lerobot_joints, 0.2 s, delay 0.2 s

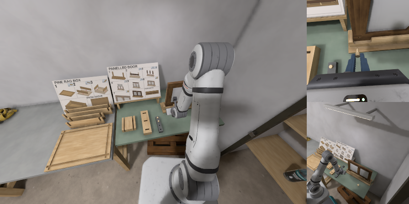R joints -2 31 140 -12 -34 0, 537 45 101, 66 14 -74, 24 -97 3, 13. Torso joints 535. Base. Camera 3 155 766, 68 4 -73, 6 -100 0
{"j1.pos": -2.4, "j2.pos": 31.2, "j3.pos": 140.4, "j4.pos": -11.7, "j5.pos": -33.9, "j6.pos": 0.1, "grip.pos": 11, "t1.pos": 535.0, "forward.pos": 0.0, "left.pos": 0.0, "turn_left.pos": 0.0}

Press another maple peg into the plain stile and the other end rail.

{"j1.pos": 0.8, "j2.pos": 44.4, "j3.pos": 138.4, "j4.pos": -14.8, "j5.pos": -61.2, "j6.pos": -1.1, "grip.pos": 0, "t1.pos": 535.0, "forward.pos": 0.0, "left.pos": 0.0, "turn_left.pos": 0.0}
